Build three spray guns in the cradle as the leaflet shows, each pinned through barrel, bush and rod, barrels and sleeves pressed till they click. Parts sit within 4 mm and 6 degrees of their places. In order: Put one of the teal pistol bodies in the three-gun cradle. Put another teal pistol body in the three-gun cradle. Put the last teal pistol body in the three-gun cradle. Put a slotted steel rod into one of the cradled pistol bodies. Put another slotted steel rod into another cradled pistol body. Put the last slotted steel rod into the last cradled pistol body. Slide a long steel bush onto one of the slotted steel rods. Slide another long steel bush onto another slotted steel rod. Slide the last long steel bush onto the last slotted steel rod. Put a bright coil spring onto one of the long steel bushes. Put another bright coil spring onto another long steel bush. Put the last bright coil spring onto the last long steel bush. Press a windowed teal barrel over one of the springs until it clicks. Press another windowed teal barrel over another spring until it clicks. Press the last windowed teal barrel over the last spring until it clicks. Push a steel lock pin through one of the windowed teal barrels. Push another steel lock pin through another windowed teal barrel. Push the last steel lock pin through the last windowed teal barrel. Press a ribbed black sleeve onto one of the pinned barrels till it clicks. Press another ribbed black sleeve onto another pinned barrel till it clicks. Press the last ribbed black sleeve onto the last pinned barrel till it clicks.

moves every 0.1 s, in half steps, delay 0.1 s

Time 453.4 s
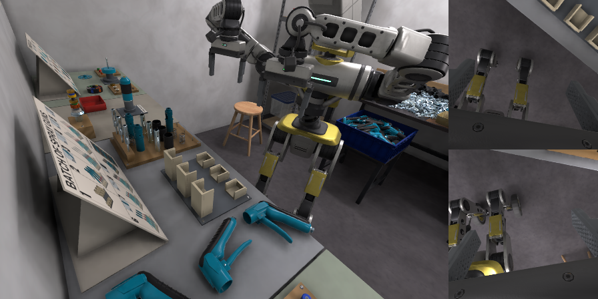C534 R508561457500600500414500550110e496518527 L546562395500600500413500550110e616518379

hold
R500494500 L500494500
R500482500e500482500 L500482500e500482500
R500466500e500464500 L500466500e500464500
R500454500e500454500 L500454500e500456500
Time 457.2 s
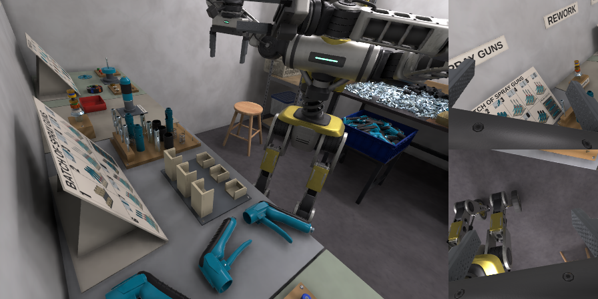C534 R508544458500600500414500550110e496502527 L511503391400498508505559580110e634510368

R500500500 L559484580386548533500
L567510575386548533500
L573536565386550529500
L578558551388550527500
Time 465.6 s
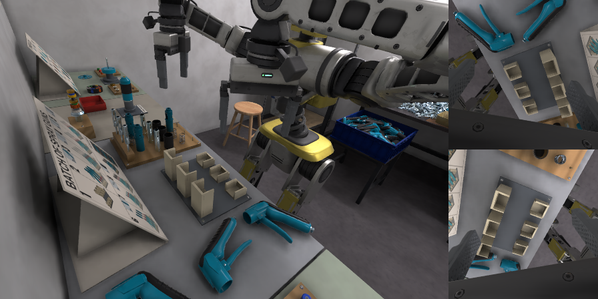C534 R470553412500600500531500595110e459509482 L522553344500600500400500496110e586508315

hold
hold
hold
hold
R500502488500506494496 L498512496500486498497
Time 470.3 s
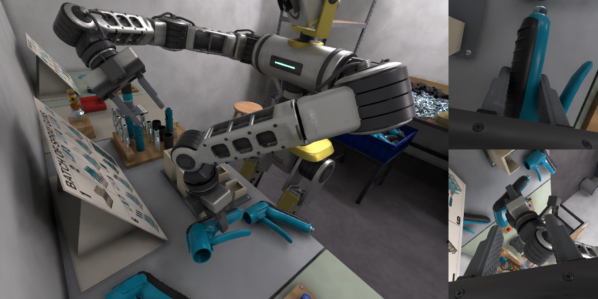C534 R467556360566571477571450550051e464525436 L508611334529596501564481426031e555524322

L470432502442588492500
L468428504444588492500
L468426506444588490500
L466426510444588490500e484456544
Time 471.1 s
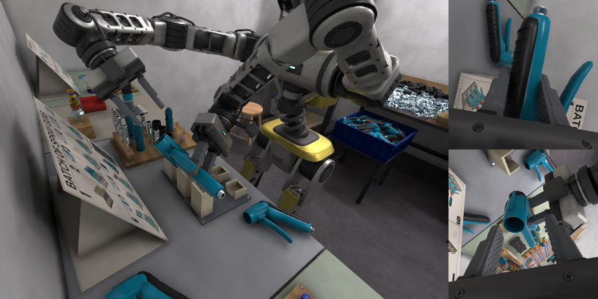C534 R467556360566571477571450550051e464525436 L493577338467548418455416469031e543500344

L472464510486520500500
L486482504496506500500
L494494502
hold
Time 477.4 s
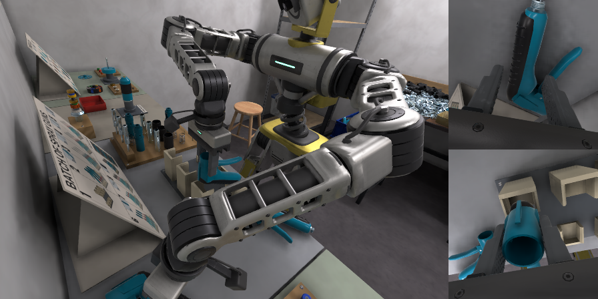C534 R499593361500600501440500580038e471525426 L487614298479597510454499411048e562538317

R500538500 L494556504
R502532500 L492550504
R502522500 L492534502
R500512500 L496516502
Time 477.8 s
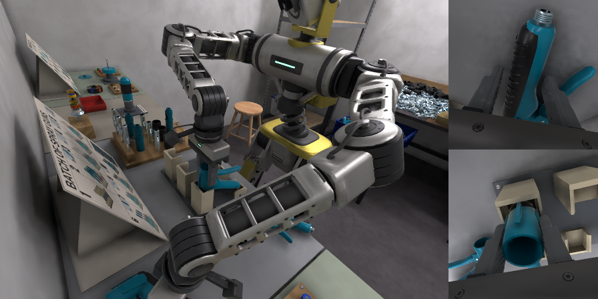C534 R499600361501600501440500580038e471529425 L486625299479597509455499411048e560544319

hold
hold
hold
L500500500500500500470
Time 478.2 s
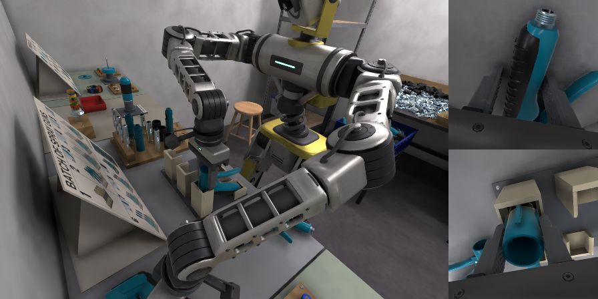C534 R499602361501600501440500580038e471530425 L486627299479597509455499411048e559546320

hold
hold
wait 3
R500500500500500500518
hold
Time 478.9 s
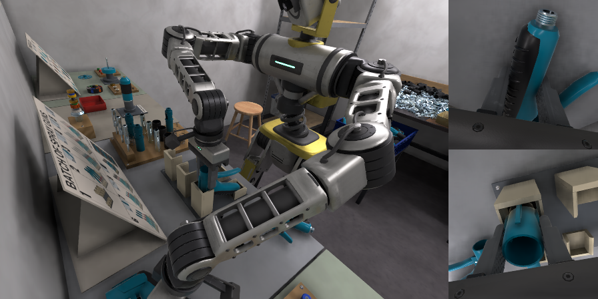C534 R499602361501600501440500580038e471530425 L486627299479597509455499411031e559546320

hold
hold
R500492500
R500478500
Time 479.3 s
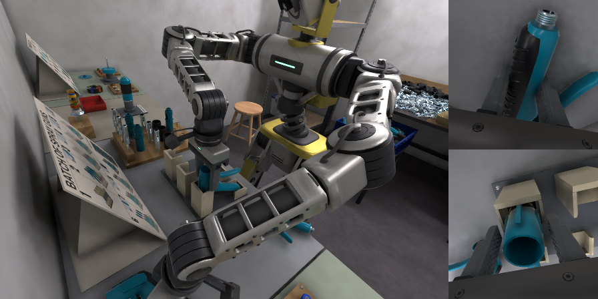C534 R499602361501600501440500580056e471530425 L486627299479597509455499411031e559546320

R500452500500502500500
R498422502502508498500
R488412500510530492500 L502492500
R474424500522562484500 L508480502
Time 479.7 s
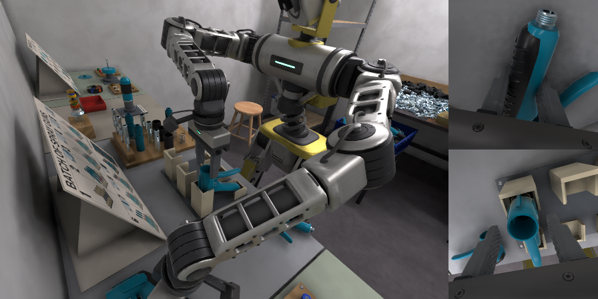C534 R499592361502600501442500582056e471525426 L486627299479597509455499411031e559546320

R466440500528586478500 L520460508e532454480
R464454498530594476500 L538438518e552434468
R464464496530596474497e506504492 L546420532498508506500e580432465
R464466494530596474497 L542412548494522520500e598440467
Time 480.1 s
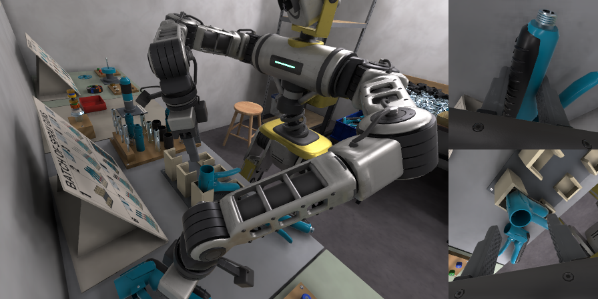C534 R491577360525596514505484599055e472522425 L492617302478597509454498411031e566537315

R462464492530594476500 L525408564488540536500e604454475
R462466490532594476500 L505414582484558552500e604478483
R462464488532596476500 L491416592480570562500e594500489
R460464486530596476500 L489416594479574566500e582512495
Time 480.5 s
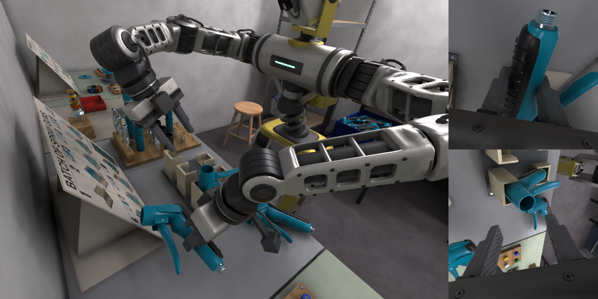C534 R483569358552585507562457565053e473524424 L496598317452587511432471433031e588527310

R458466488530592478500 L477422588481568564500e554522498
R460468486528586478500 L457434570482560556500e514532498
R466474488522570482500 L448456542488542540500e484528498
R478484492516548488500 L456482516494520520500
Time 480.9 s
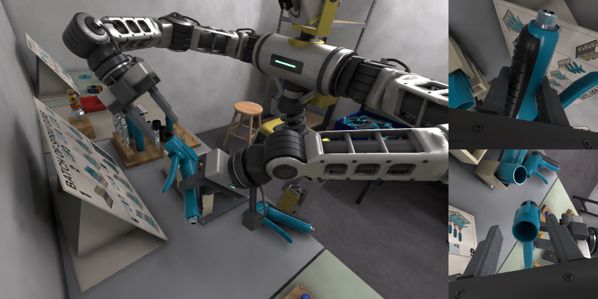C534 R474561356564576485577436505053e469523429 L489582334428563529430433475031e599531309

R488490496508526494500 L472496500498506506500
R496496498502510498500 L488500498
hold
hold
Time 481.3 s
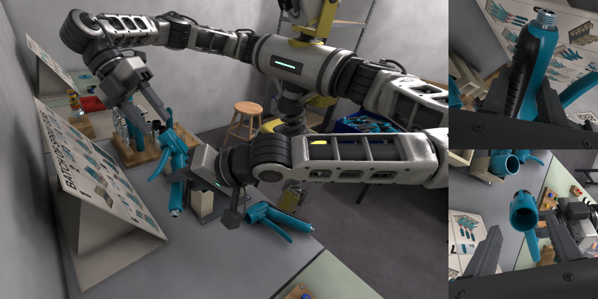C534 R471559355564574477573433488053e466523433 L484581335427560532433429479031e594533309

hold
R510512498
R522524494498502502500
R534538490
R538544486
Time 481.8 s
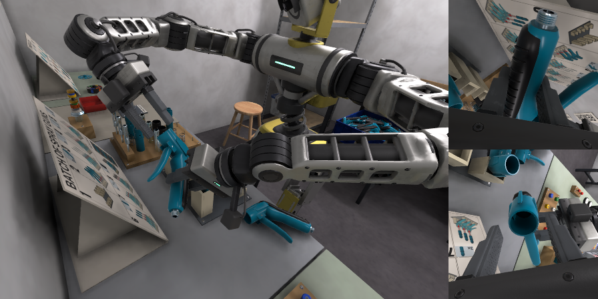C534 R474562354563574477574434488053e465524434 L484581335427560532433429479031e594533309

R534540486
R526528490
R512514496
hold
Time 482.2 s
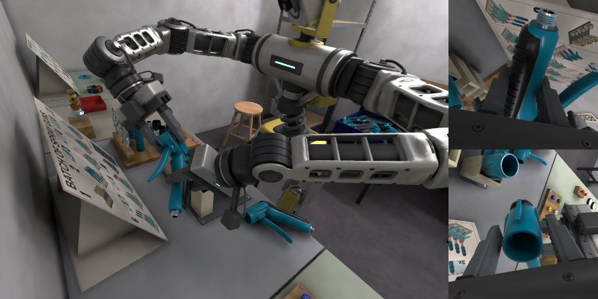C534 R481570351563574476574434488053e465527434 L484581335427560532433429479031e594533309

R500500500
R500500500500500500472
hold
hold
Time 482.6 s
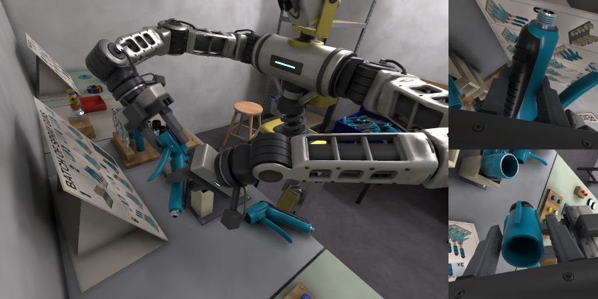C534 R481571351563574476574434488041e465527434 L484581335427560532433429479031e594533309

hold
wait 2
L500500500500500500517
hold
hold
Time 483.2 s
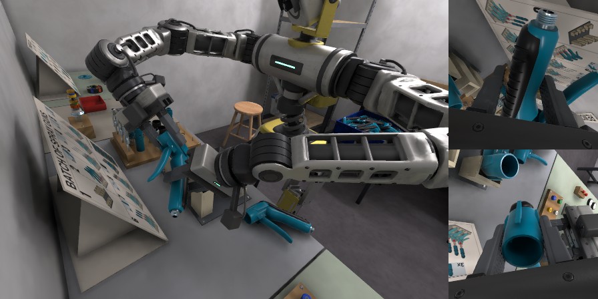C534 R481571351563574476574434488038e465527434 L484581335427560532433429479048e594533309

hold
L506496496
L516486492
L538474486500498498500
L564464477500496494500
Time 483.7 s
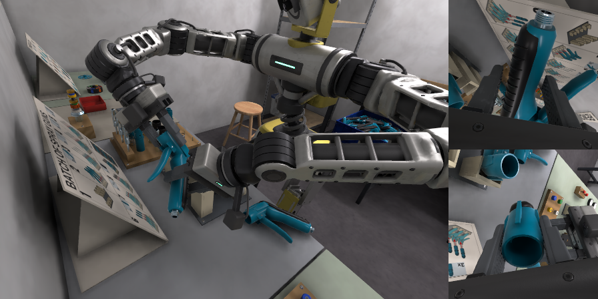C534 R481571351563574476574434488038e465527434 L485580334427560532433429479048e596533309

L578480487498486480500e566470507
L580518507494472462500e540456508
L580544523494462452500e512460508
R500494506496490502500 L586560533492454442500
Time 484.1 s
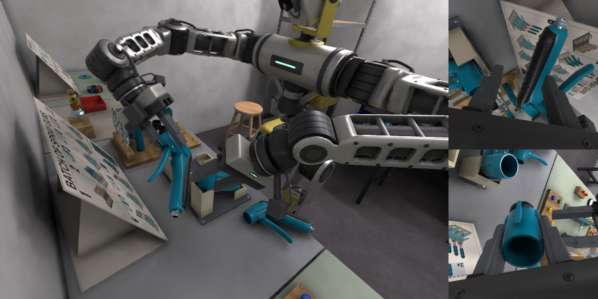C534 R482571351563574476574434488038e465527434 L501577332434571523425440472048e608527311

R504488512492474506500 L590566535492452438500
R506494526482448514500 L562544524492466458500
R510506538474422522500
R510514544472408526500
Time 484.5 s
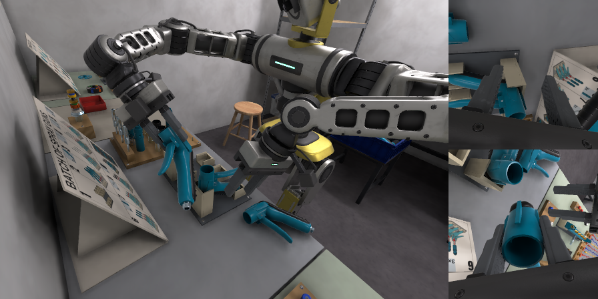C534 R482569353563576482577436502038e466527433 L517588339460592503419466452048e604521311

R510518546470400528500 L500500500
R506518546468398528500e500480502
R504518546468398528500
R504518544468398528500
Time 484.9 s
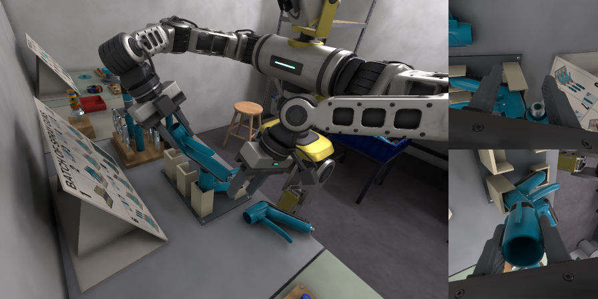C534 R484573364547588508557463573038e467524432 L518589339463593501420468450048e603521311

R502518540468398526500
R502516538470398526500
R504518536470398526500
R504538530474410524500e482500538
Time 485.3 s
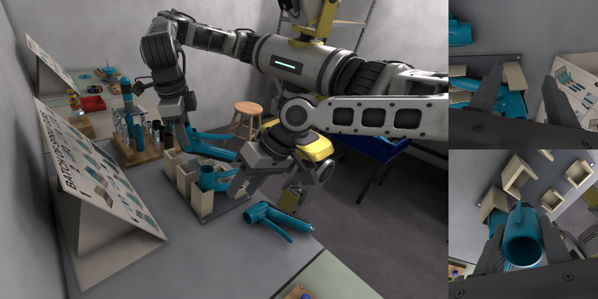C534 R485577372522597512500488599038e463521439 L518589339463593501420468450048e603521311

R504562524478426520500e482516534
R504562514488456510500e488524518
R504546506496484502500e494520506
R502524500
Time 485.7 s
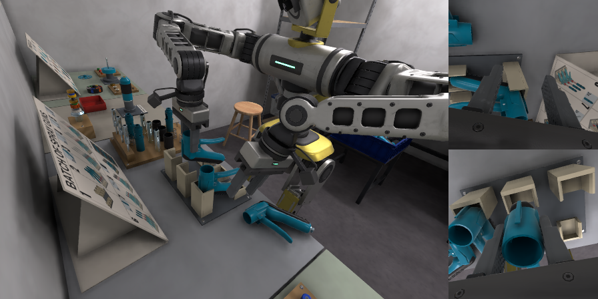C534 R485588379499600499441500581038e460524446 L518589339463593501420468450048e603521311

R500508500
hold
hold
R502514500502500498500
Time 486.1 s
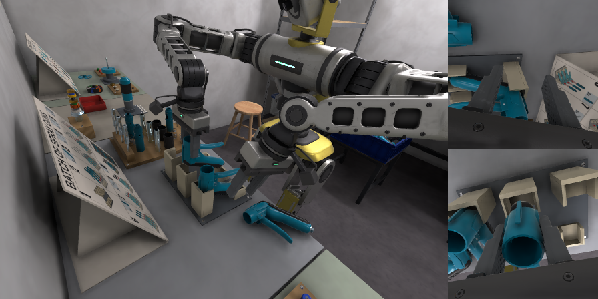C534 R485592379500600499440501580038e460525445 L518589339463593501420468450048e603521311

R502528498
R502536498
R500538500
R500532500502500500500
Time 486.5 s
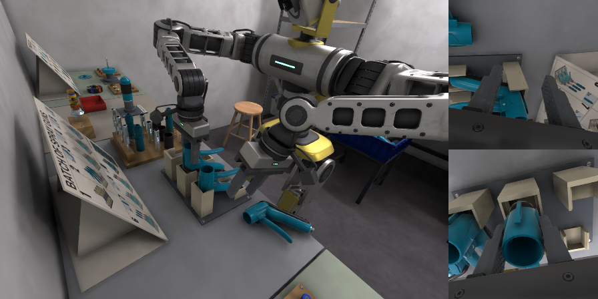C534 R486598378500600500440500580038e460528444 L518589339463593501420468450048e603521311

R500522500
R500512500
hold
hold
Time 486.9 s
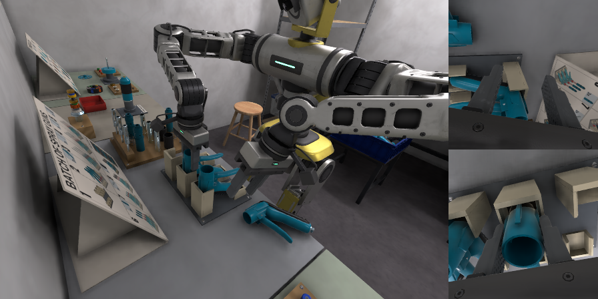C534 R486602378500600501440500580038e460531443 L518589339463593501420468450048e603521311

R500500500500500500518 L512508504500492492500
R500498500 L528520512498484482500
R500482500 L552536524496474466500
R500460500 L574550533494462450500
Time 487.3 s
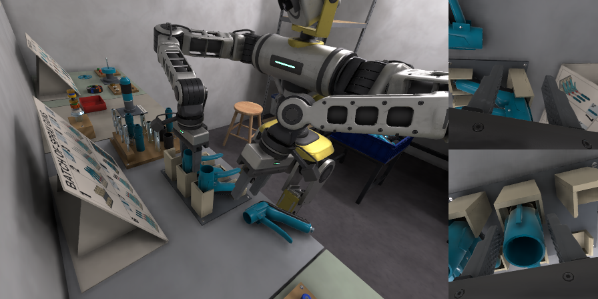C534 R486602378500600501440500580056e460531443 L522592341472596497421475443048e601520311

R498428500502508496500 L588558541492454440500e404486509
R492404500508524490500 L594560545490450438500e398498513
R484406500520554478500 L588560543490454442500e404518515
R478422496530582464497 L574558535492462452500e424534513
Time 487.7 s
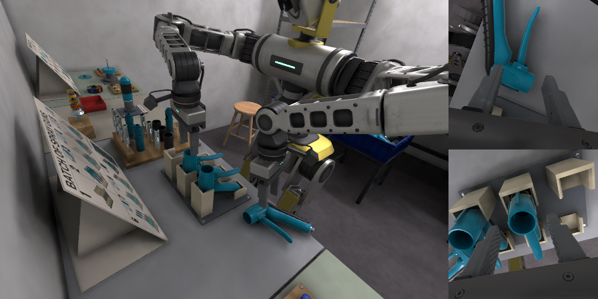C534 R484585378506600504451499587056e460524445 L542605350518598489441502419048e582519312

R476438492534596458500 L544548522496476470500
R476446492534598458500 L518534512498488488500e480534502
R474446490534598460500 L506518504500496496500
R472444486536598460500e498504504
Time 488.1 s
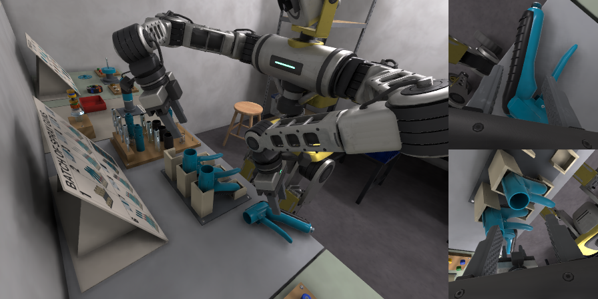C534 R479571377543589511518480596053e461523443 L550614355539592491456510411048e571526314

R474448484534594460500e494500512 L500500500
R474454484530586464500
R480464488522564474500
R486476492514540484500
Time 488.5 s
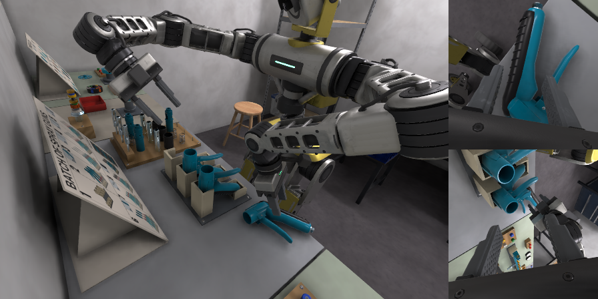C534 R473560374569572492562448559053e460524445 L550615354539592491455510411048e571527314

R494490494508520492500
R498498498
hold
hold
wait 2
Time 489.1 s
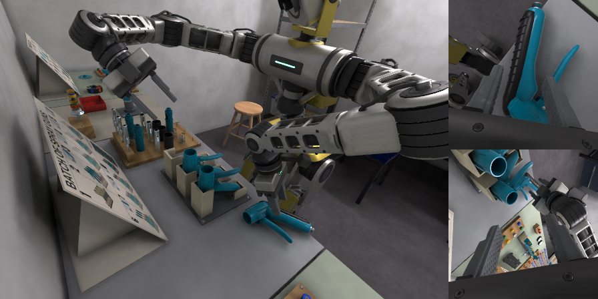C534 R472558373571569486566442548053e459524447 L550615354539592491455510411048e571527314

hold
R502500500
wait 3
L510506496500498500500
L520516494e524526490
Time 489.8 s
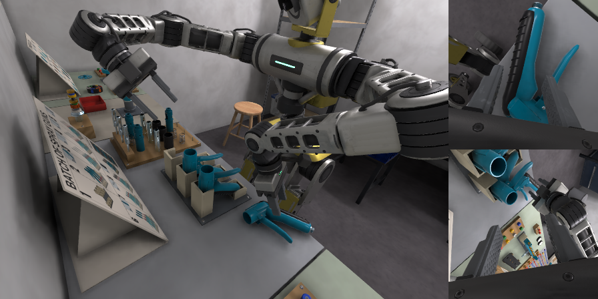C534 R472558373571569486566442548053e459524447 L550615354539592491455510411048e571527314

L526532492e532542486
R500500500 L528546492500498500500e528550488
L522542494e524546494
L514530496e514532498
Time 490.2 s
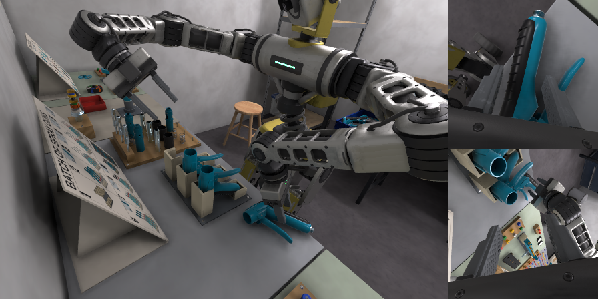C534 R472558373571569486566442548053e459524448 L556621353539592492457510411048e576535312

L508516498
hold
hold
L498500500500500500470
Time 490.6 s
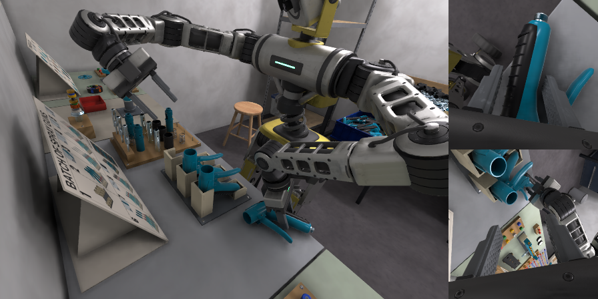C534 R472558373571569486566442548053e459524448 L558625352539592492457510410048e579539311

hold
hold
hold
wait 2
L500484500
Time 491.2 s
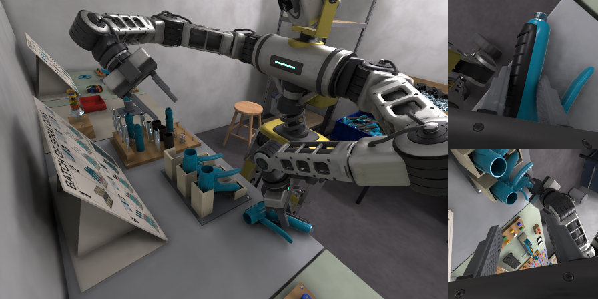C534 R472558373571569486566442548053e459524448 L557625352539592492457510410031e578539311

L500464500
L494432500498502502500
L482408502494506504500
L454404500482512512500
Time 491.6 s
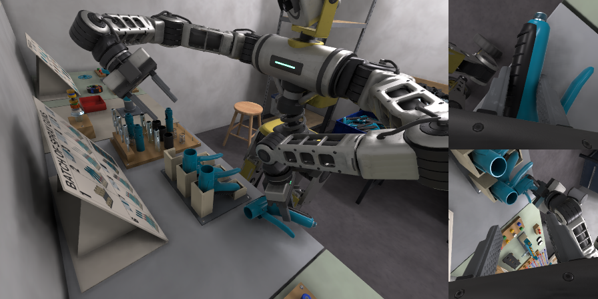C534 R472558373571569486566442548053e459524448 L557620352539592492457510410031e581534311

L426410499470518520500e442436522
L406416501464524526500e422436535
L396422501460526530500e418440545
L390426501458526532500e422440553
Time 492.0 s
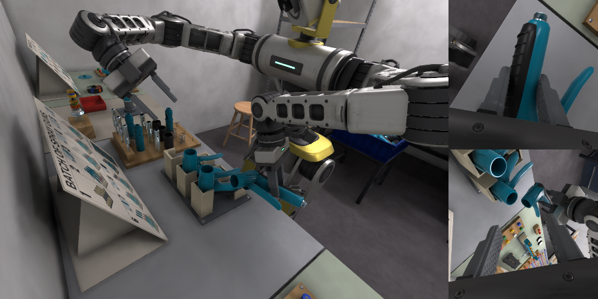C534 R472558373571569486566442548053e459524447 L542597352522592469445485418031e570521315

L390426501460528530500e432442559
L390422503460528530500
L392424505460526532500e451438568
L394436505462524530500e455442574
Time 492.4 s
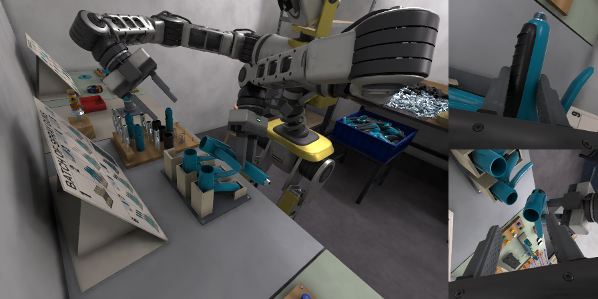C534 R472558373571569486566442548053e459524447 L521583352496582443438453437031e555509327

L402452507466522524500e461462564
L428482507480516516500e468490542
L458508504492508508500
L482512500
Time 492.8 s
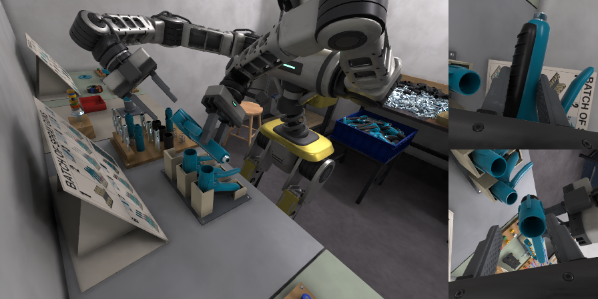C534 R472558373571569486566442548053e459524448 L498570354469560426442427465031e546500341

hold
hold
L502500500
R502502500
R510508496
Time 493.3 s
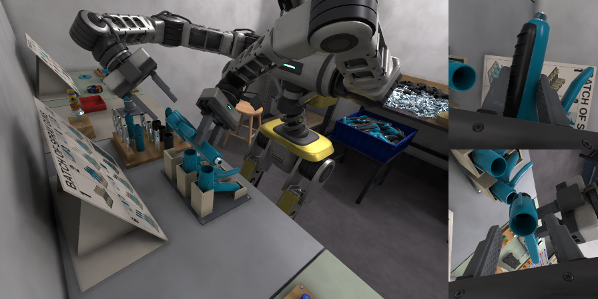C534 R472558373571569486566442548053e459524448 L495572354468559426442426466031e544501342

R520518490500500502500
R534532488
R542540488
R536534492
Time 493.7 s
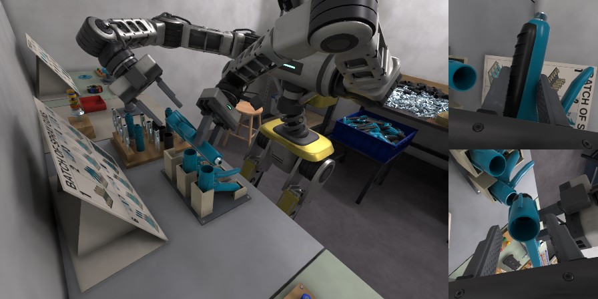C534 R477562371570570486566442548053e459525448 L495572354468559426442426466031e544501342

R526524496
R514512498
R504504498
hold
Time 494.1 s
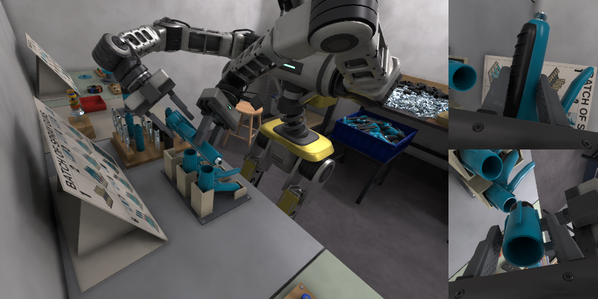C534 R483567370570570486566442548053e458528448 L495572354468559426442426466031e544501342

hold
R500498500500500500472
hold
R500500500
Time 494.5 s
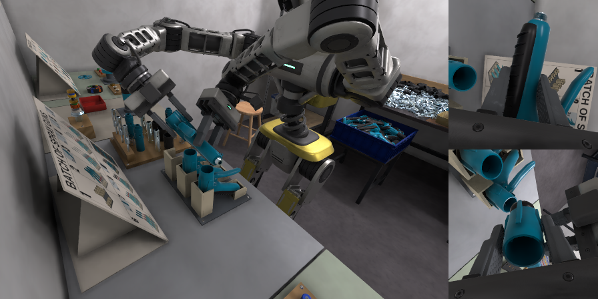C534 R483567370570570486566442548038e458528448 L495572354468559426442426466031e544501342

hold
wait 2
L500500500500500500517
hold
hold
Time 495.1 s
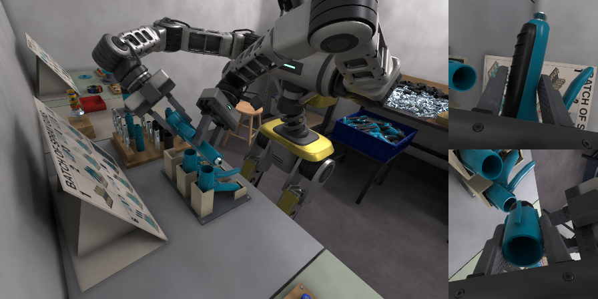C534 R483568370570570486566442548038e458528448 L495572354468559426442426466037e544501342

hold
L504496506
L508486516
L512466530
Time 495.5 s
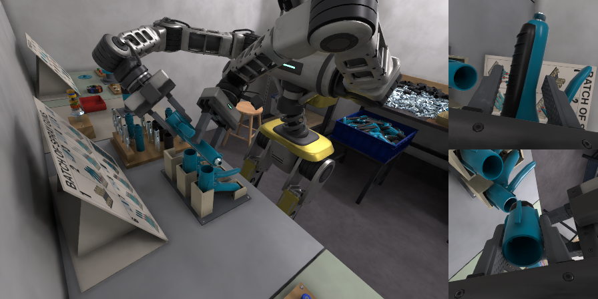C534 R483568370570570486567442547038e458528448 L496571355468559426442426466048e544501342

L518442542e512446536
R500500504496494502500 L524430526504506494500e540436514
R498504512494484506500 L530432490514516484500e580456457
R494512520488466514500 L534462446524526474500
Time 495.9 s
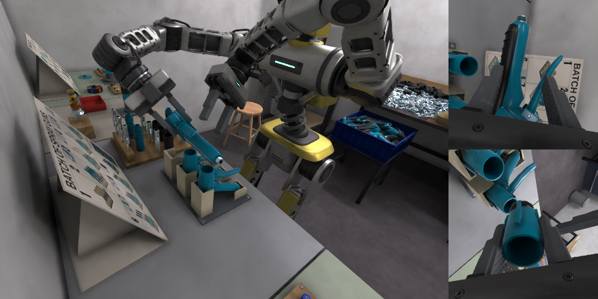C534 R482568371570571488566444551038e458528448 L500558361467562429439429466048e548492346

R490520534480444524500e502490496 L535504416530534468500
R488526546474426532500e502484500 L535530402532536466500e627566385
R484530552472416534500e500484508 L535536400534536466500
R480530552470412536500 L537536400534538464500
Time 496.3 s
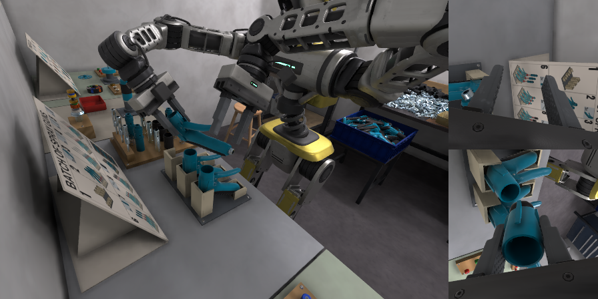C534 R480573379556583505543466584038e459526447 L508559342470583454416454471048e574497323

R478528550470412536500 L539534400532538464500
R478528548470412536500 L541534400532538466500
R480528544470412536500 L539534400532538466500
R482534540472416534500 L535542410528534468500
